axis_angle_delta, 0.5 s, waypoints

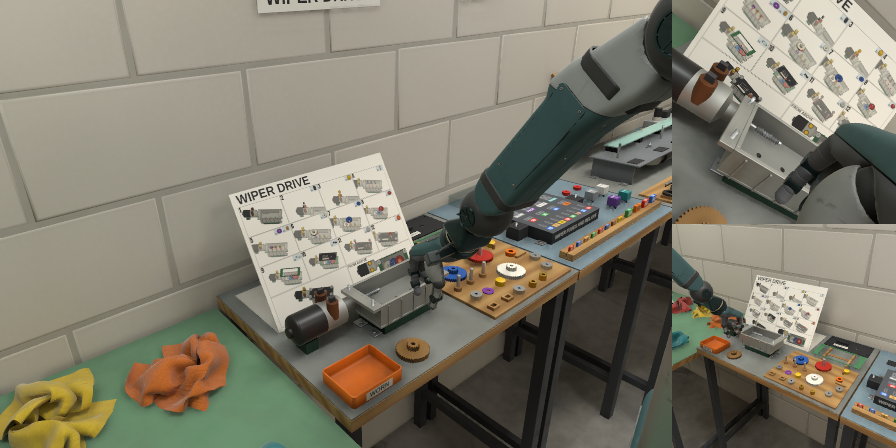R 310 562 972, -2 3 -100, 47 88 2, 19, tips 15 23 124, 15 71 126, 6 43 74. Base. Camera -385 202 1472, 71 57 -41, 61 -79 -4

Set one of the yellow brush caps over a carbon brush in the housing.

position: 7.5 -14.8 -3.5; rotation: -0.12 -0.06 -0.99 12.2; gripper: 1.9; thumb: 0.0 0.0 0.0; index: 0.0 0.0 0.0; middle: 0.0 0.0 0.0
base: 0.0 0.0 0.0
